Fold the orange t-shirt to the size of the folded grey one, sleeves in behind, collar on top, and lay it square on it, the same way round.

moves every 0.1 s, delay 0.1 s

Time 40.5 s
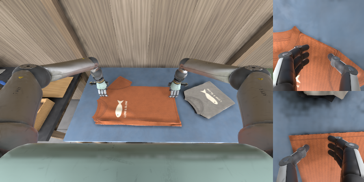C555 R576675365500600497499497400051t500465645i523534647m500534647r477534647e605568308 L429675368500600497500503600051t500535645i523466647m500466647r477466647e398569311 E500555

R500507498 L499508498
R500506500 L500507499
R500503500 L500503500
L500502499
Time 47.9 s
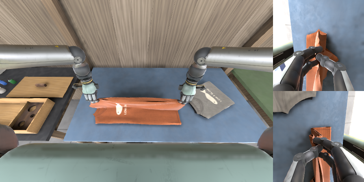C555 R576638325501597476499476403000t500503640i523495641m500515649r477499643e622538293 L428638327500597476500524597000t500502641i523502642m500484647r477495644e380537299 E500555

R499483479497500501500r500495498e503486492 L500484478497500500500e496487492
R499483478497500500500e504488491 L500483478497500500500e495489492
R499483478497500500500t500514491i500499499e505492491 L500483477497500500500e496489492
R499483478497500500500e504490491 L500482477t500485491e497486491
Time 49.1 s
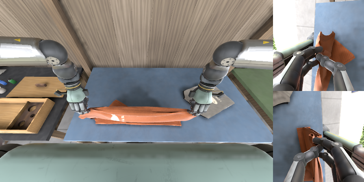C555 R576620299501595468499468405000t500504640i523494640m500515649r477498643e629526280 L428620301499595468500532595000t500502641i523502641m500484647r477495644e373524285 E500555

R499491484498500500500e505499493 L500491485499500500500t500484491r500508496
R500492486e504500494 L500492486
R500495491e503500496 L500495491499500500500i500501500
Re500499500 L500497496r500509496
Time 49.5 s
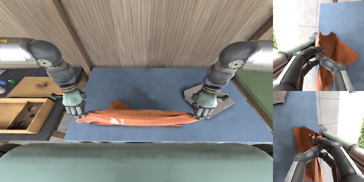C555 R576617293500594466499466406000t500504640i523494640m500515649r477498642e631525276 L428617295500594467500533594000t500502641i523502641m500484648r477495644e371523282 E500555

Lt500484490m500520492
hold
hold
hold
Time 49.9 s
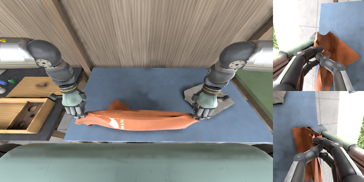C555 R576617293501594466499466406000t500504640i523494640m500515649r477498642e631525275 L428617295500594466500534594000t500502641i523503641m500484648r477495645e371523281 E500555

hold
R500498499
hold
R500502503 L500502503
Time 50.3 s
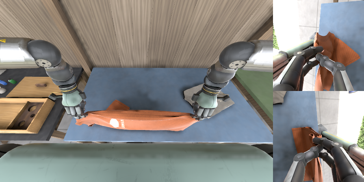C555 R576617293501594466499466406000t500504640i523494640m500515649r477498642e631525276 L428617295500594466500534594000t500502641i523503641m500484648r477495645e371523281 E500555

R499507508 L500507508
R499510511 L500511511
R500512513 L500512513
R501513514 L500512513
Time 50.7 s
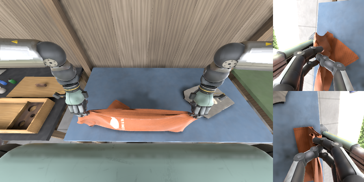C555 R575620297501594466499466406000t500504640i523494640m500515649r477498642e629526279 L428621299500594466500534594000t500502641i523503641m500484648r477496645e372524284 E500555

R501513514 L500513514
R501513516 L500514517
R501515521 L500515521
R501516525e486502520 L500516525
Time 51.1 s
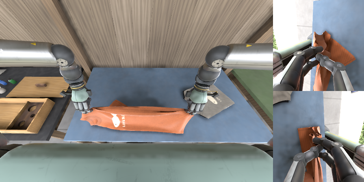C555 R576627305500594466499466406000t500504640i523494640m500515649r477498642e626527285 L428627307500594466500534594000t500502641i523503641m500484648r477496645e376526290 E500555

R501517525e485503520 L499517525
R501517525e486504519 L499517525
R501516524 L500516524
R501516522 L500516522
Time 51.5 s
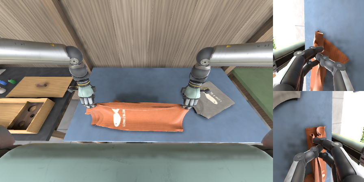C555 R576635316500594465499465406000t500504640i523494640m500515649r477498642e620529293 L428635318500594465500535594000t500502641i523503641m500484648r477495645e382529297 E500555

R501517519 L500517519
R501517518 L500517518
R501517518 L500517519
R500518519e489520515 L500518519
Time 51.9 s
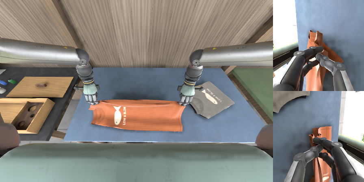C555 R576643325500594465499465406000t500504640i523494640m500515649r477498642e614533300 L428643327500594465500535594000t500502641i523503641m500484648r477495645e387533304 E500555

R501518519 L499518518e514519514
R501518518 L499518518e514519513
R500517519501500499500 L500517518e516516513
R500517518 L499517518
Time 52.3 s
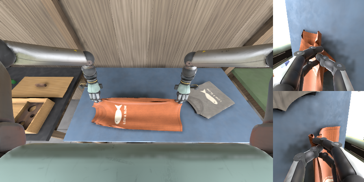C555 R576652334500594465499465406000t500504640i523494640m500515649r477498643e609540306 L428652336500594465500535594000t500502641i523503641m500484648r477495645e393540309 E500555

R501517517e484518513 L500517518
R501517517e487523511 L500517517
R501516517 L500516517e518521510
R501516517 L500517517e518523510
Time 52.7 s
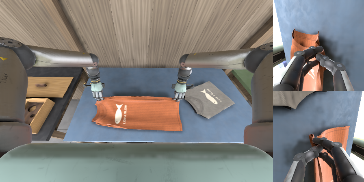C555 R576661343500594465499465406000t500504640i523494640m500515649r477498643e601549312 L428661345500594465500535594000t500502641i523503641m500484648r477495645e402549315 E500555

R500516517 L500517516e520521510
R500517517 L500517517
R501516517 L499516517
R501514515e478523507 L500514515
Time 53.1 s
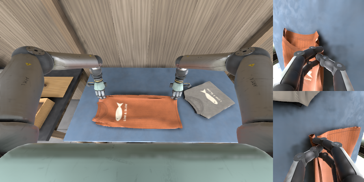C555 R576668350500594465499465406000t500504640i523494640m500515649r477498643e595554316 L429668352500594465500535594000t500502641i523503641m500484648r477495645e408555318 E500555

R501512511e481523506 L500512511e521523505
R501511509 L500511509e520524503
R500510509 L500510508
R500506506 L500506505
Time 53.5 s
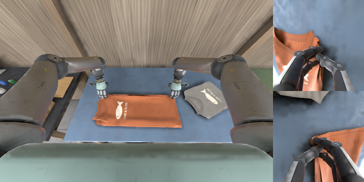C555 R576674356500594465499465406000t500504640i523494640m500515649r477498643e587563318 L428675358500594466500534594000t500502641i523503641m500484648r477495645e416564320 E500555

R500501501 L499501501501500501500
hold
hold
R500498498501500500500
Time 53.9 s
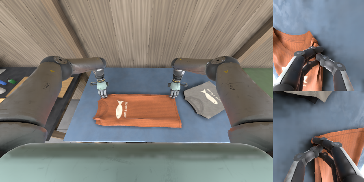C555 R576676357500594465499465406000t500504640i523494640m500515649r477498643e583565319 L428676359500594466500534594000t500502641i523503641m500484648r477495645e419566321 E500555

L500499498
hold
L499499496
hold
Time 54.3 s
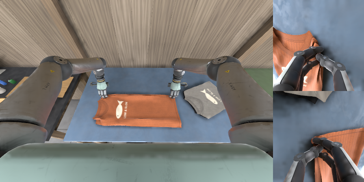C555 R576676357500594466499466406000t500504640i523494640m500515649r477498643e584565319 L428676359499594466500534594000t500502641i523503641m500484648r477495645e419566321 E500555

hold
hold
R500499499 L500499500
L500499503501500500500
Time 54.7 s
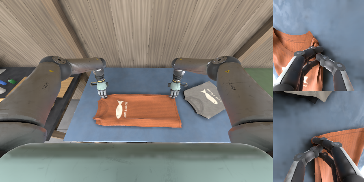C555 R576676357500594466499466406000t500504640i523494640m500515649r477498643e584565319 L428676359500594466500534594000t500502641i523503641m500484648r477495645e418566321 E500555

R500499500 L500499504
R501499500 L500498503501500500500
Rt500505496i500506502m500483493r500502500 L500498502t500492495i500495502m500515495r500503498
R500498499t500489502i500517505m500495496r500513503 L499498501501500500500t500507501i500485504m500505498r500493501
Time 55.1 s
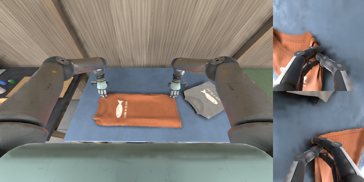C555 R576676358500594466499466406000t500504640i523495641m500515649r477499643e583566319 L428676361500595467500533595000t500502641i523502642m500484648r477495645e421567321 E500555

R500498499501500499500t500477505i500523506m500503498r500518504 L499498499501500500500t500518504i500481505m500498499r500487502
R500498499t500478505i500519504m500507499r500519504 L500497499501500500500t500519504i500481504m500496499r500487502
R500497499501500500500t500482504r500512502 L500497498501500500500t500517503i500488502m500494499
R500497499t500493502i500501501m500499500r500501501 L500497498501500500500t500504501i500498501m500501500r500499500
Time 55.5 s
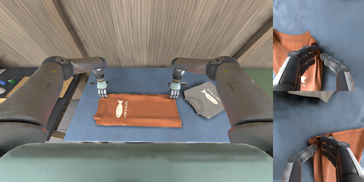C555 R576676359500594467499467406017t500483644i523517646m500518647r477518647e583565319 L428676362499595469500531595020t500519645i523482647m500482647r477482647e420566321 E500555

R500497500502500500500t500496501i500501500m500501500r500501500 L500497500502500500500t500502500i500499500m500499500r500499500
R499497501t500495500i500504500m500504500r500504500 L500497501t500504500i500496500m500496500r500496500
R499496501502500500500t500492500i500508500m500509500r500508500 L500497500501500500500t500508500i500492500m500492500r500492500
R499496501503500500500t500490500i500511500m500510500r500510500 L500497500502500500500t500509500i500490500m500490500r500491500
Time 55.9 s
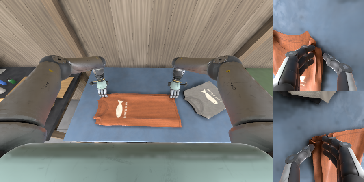C555 R576675360500595469499469405023t500479645i523519647m500519647r477520647e584564319 L428675363499595470500530595025t500522645i523480647m500480647r477479647e419565321 E500555

R500497501503500500500i500508500m500508500 L500496500m500493500
R501497501502500500500t500500499i500499500m500499500r500500499 L500496501502500500500t500500499i500500499m500501500r500500499
R500496503503500500500t500499500i500501500m500501500r500501500 L500496502503500500500t500502500i500499500m500499500r500499500
R500496504504500500500t500496500i500504500m500504500r500504500 L499496504504500500500t500505500i500496500m500496500r500495500
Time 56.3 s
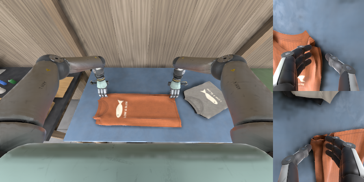C555 R576674361500596473499473404036t500472645i523526647m500526647r477526647e587563318 L428675364499596473500527596037t500528645i523473647m500474647r477473646e417564320 E500555

R499496504505500500500t500492500i500509500m500509500r500508500e507503496 L500496505505500500500t500509500i500492500m500491500r500491500
R500495504505500500500t500492500r500508500 L500496504505500500500i500493500
R501496504505500500500 L500495504504500500500e496502497
R500495504505500500500t500499500i500501500m500500499r500501500 L500494504505500499500t500501500i500499500m500499500r500499500e493503499
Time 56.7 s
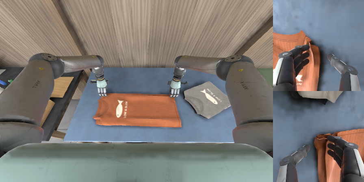C555 R576673364500598480499480402050t500465645i523534647m500534647r477534647e591562317 L428674367499598480500520598052t500535645i523466647m500466647r477466647e413562320 E500555

R499490502506500500500t500497500i500503500m500503500r500502500 L500490502506500500500t500503500i500497500m500497500r500497500e486496494
R498484500507500500500t500494500i500506500m500506500r500506500 L501485500507500500500t500506500i500494500m500494500r500495500
R498481498508500500500 L502482498508500500500r500495500
R498480498508500500500t500499500i500501500m500501500r500501500 L502479498508500500500t500501500i500499500m500499500r500499500
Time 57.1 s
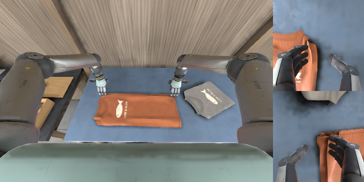C555 R576669365501599489499489401058t500462645i523538647m500537647r477538647e598558314 L429669368499599489500511599059t500539645i523462647m500462647r477462647e406560317 E500555

R496479493506500500500t500497500i500502500m500502500r500502500 L506478495506500500500t500503500i500498500m500498500r500498500
R492477489504500501500t500494500i500505500m500505500r500505500 L509478492504500500500t500506500i500495500m500495500r500495500
R491477486503500501500t500493500i500507500m500507500r500507500 L511477490504500499500t500507500i500493500m500494500r500494500
R492478486503500500500 L511477489503500499500t500505500i500495500m500495500r500495500
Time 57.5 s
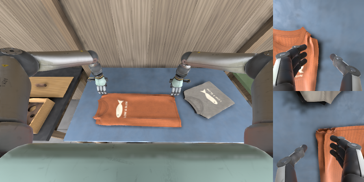C555 R574660363500600498499498400066t500457645i523542647m500541647r477542647e607552309 L432660366500600498500502600067t500543645i523458647m500458647r477458647e397554313 E500555

R494485491 L507485493502500500500
Rt500498500
hold
hold
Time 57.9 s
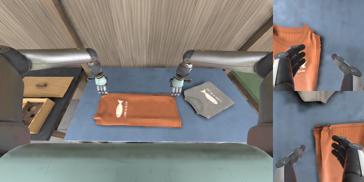C555 R572655360500600500499500400074t500453645i523545647m500545647r477545647e610549306 L434655365500600501500499600074t500547645i523455647m500455647r477455647e394550312 E500555

hold
hold
R500497497 L500497498
R500498497 L500496498
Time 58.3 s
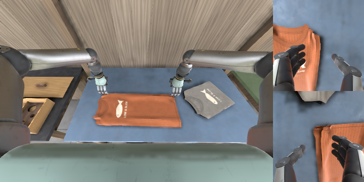C555 R572655360500600500499500400074t500453645i523545647m500545647r477545647e610549306 L434656364500600501500499600074t500547645i523455647m500455647r477455647e394550311 E500555

L500497499
hold
hold
hold
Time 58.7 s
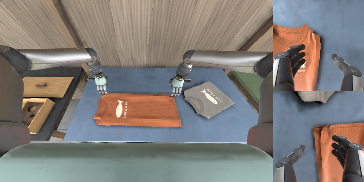C555 R572655360500600500499500400074t500453645i523545647m500545647r477545647e611549306 L434655364500600501500499600074t500547645i523455647m500455647r477455647e394550311 E500555

R499498499
R497498500 B500500498
R496498501500499500500 B500500496
R494498502 B500500494
R492498503500498500500 B500500492
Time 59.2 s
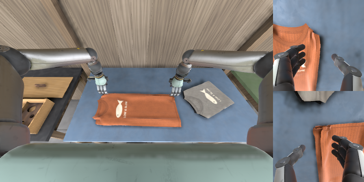C555 R571655360500600500500500400074t500453645i523545647m500545647r477545647e609549307 L434655364500600501500499600074t500547645i523455647m500455647r477455647e394550312 E500555

R490499504 B500500490
R489499504501498500500 B500500489
R487498505501497500500 B500500487
R485498506500497500500 B500500485
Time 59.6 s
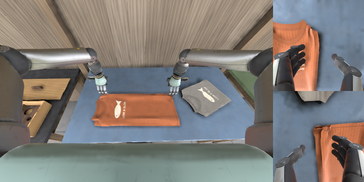C555 R566655363501600500503500400074t500453645i523545647m500545647r477545647e606550309 L434655364500600501500499600074t500547645i523455647m500455647r477455647e395550312 E500555

R483498506500497500500 B500500484
R482499507500496500500 B500500483
R481499507500496500500 B500500481
R480498507500496500500 B500500480
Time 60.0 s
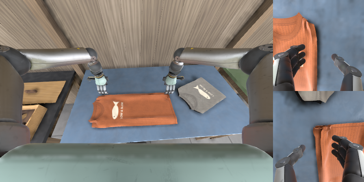C555 R560655365501600500508500400074t500453645i523545647m500545647r477545647e600550313 L434655364500600501500499600074t500547645i523455647m500455647r477455647e394550311 E500555

R479498507501496500500 B500500479
R477498507501496500500 B500500478
R476498507500495500500 B500500477
R476498507500495500500 B500500477
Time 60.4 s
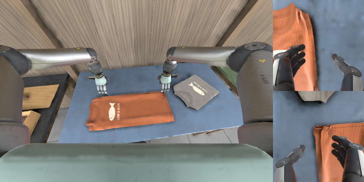C555 R550655369501600500514500401074t500453645i523545647m500545647r477545647e592551317 L434655364500600501500499600074t500547645i523455647m500455647r477455647e394550311 E500555

R476498507500495500500 B500500477
R475498506500495500500 B500500476
R474499506501495500500 B500500476
R476499505501496501500 B500500477
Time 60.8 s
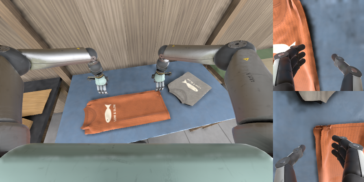C555 R539655372501600500521500402074t500453645i523545647m500545647r477545647e582551320 L434655364500600501500499600074t500547645i523455647m500455647r477455647e394550311 E500555

R476498504500496501500 B500500477
R476498504500495500500 B500500476
R476498504500495500500 B500500477
R477498503501496500500 B500500478
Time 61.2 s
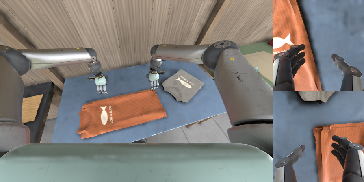C555 R528655375500600500528500404074t500453645i523545647m500545647r477545647e572553323 L434655364500600501500499600074t500547645i523455647m500455647r477455647e394550311 E500555

R479498502501496500500 B500500480
R480498501500496500500 B500500481
R481498501500497500500 B500500482
R483499501500497500500 B500500483
